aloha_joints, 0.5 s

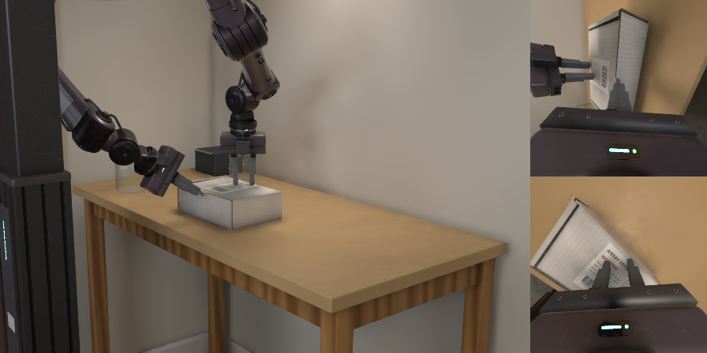R joints 33 3 -65 54 -50 -49 52, 427 36 83, 6 7 -100, 81 -59 1, 30. L joints -21 12 -60 75 51 -3 -63, 281 35 78, 82 -8 -57, -57 -4 -82, 0. Torso joints 934. Base. Camera -511 -1349 450, 57 79 -21, 81 -59 0
[-0.368, 0.207, -1.052, 1.308, 0.894, -0.052, -1.094, 0.00, 0.584, 0.053, -1.136, 0.939, -0.873, -0.859, 0.900, 0.27, 0.934, 0.000, 0.000, 0.000]

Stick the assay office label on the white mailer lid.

[-0.306, 0.231, -1.042, 1.137, 0.746, 0.090, -0.940, 0.00, 0.523, 0.099, -1.129, 1.037, -0.814, -0.900, 1.056, 0.27, 0.934, 0.000, 0.000, 0.000]
